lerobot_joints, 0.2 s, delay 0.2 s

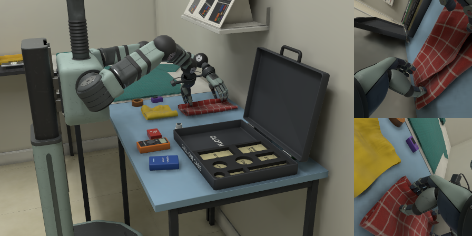R joints 117 -12 49 70 20 -28 -78, 520 140 836, 17 -16 -97, 3 99 -16, 49, tips 13 8 105, 18 70 105, 3 70 105, -11 70 102. L joints 98 16 15 33 -48 -47 -60, 674 151 835, 26 -13 -96, -12 98 -17, 50, tips 13 -8 105, 18 -70 105, 3 -70 105, -11 -70 102. Torso joints 612. Base. Camera -75 -1584 1484, 28 89 -37, 95 -31 -2
{"right_j1.pos": 117.3, "right_j2.pos": -11.7, "right_j3.pos": 49.0, "right_j4.pos": 70.3, "right_j5.pos": 20.3, "right_j6.pos": -27.8, "right_j7.pos": -78.3, "right_grip.pos": 61, "right_thumb_x.pos": 12.7, "right_thumb_y.pos": 8.2, "right_thumb_z.pos": 104.5, "right_index_x.pos": 17.7, "right_index_y.pos": 69.9, "right_index_z.pos": 105.2, "right_middle_x.pos": 3.1, "right_middle_y.pos": 70.3, "right_middle_z.pos": 105.1, "right_ring_x.pos": -10.9, "right_ring_y.pos": 70.2, "right_ring_z.pos": 102.4, "left_j1.pos": 98.4, "left_j2.pos": 15.7, "left_j3.pos": 15.2, "left_j4.pos": 32.9, "left_j5.pos": -48.2, "left_j6.pos": -46.9, "left_j7.pos": -59.7, "left_grip.pos": 62, "left_thumb_x.pos": 12.7, "left_thumb_y.pos": -8.1, "left_thumb_z.pos": 104.6, "left_index_x.pos": 17.8, "left_index_y.pos": -70.5, "left_index_z.pos": 105.4, "left_middle_x.pos": 3.3, "left_middle_y.pos": -70.4, "left_middle_z.pos": 105.0, "left_ring_x.pos": -10.5, "left_ring_y.pos": -70.3, "left_ring_z.pos": 102.2, "t1.pos": 612.2, "forward.pos": 0.0, "left.pos": 0.0, "turn_left.pos": 0.0}

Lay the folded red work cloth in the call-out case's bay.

{"right_j1.pos": 116.8, "right_j2.pos": -10.7, "right_j3.pos": 49.8, "right_j4.pos": 70.8, "right_j5.pos": 19.1, "right_j6.pos": -26.6, "right_j7.pos": -78.2, "right_grip.pos": 61, "right_thumb_x.pos": 12.9, "right_thumb_y.pos": 8.7, "right_thumb_z.pos": 104.4, "right_index_x.pos": 17.7, "right_index_y.pos": 69.9, "right_index_z.pos": 105.2, "right_middle_x.pos": 3.1, "right_middle_y.pos": 70.4, "right_middle_z.pos": 105.1, "right_ring_x.pos": -10.9, "right_ring_y.pos": 70.4, "right_ring_z.pos": 102.5, "left_j1.pos": 100.1, "left_j2.pos": 14.8, "left_j3.pos": 12.4, "left_j4.pos": 33.8, "left_j5.pos": -47.8, "left_j6.pos": -46.9, "left_j7.pos": -59.3, "left_grip.pos": 61, "left_thumb_x.pos": 12.8, "left_thumb_y.pos": -8.2, "left_thumb_z.pos": 104.7, "left_index_x.pos": 17.8, "left_index_y.pos": -70.5, "left_index_z.pos": 105.3, "left_middle_x.pos": 3.2, "left_middle_y.pos": -70.0, "left_middle_z.pos": 104.9, "left_ring_x.pos": -10.1, "left_ring_y.pos": -70.6, "left_ring_z.pos": 102.1, "t1.pos": 612.2, "forward.pos": 0.0, "left.pos": 0.0, "turn_left.pos": 0.0}
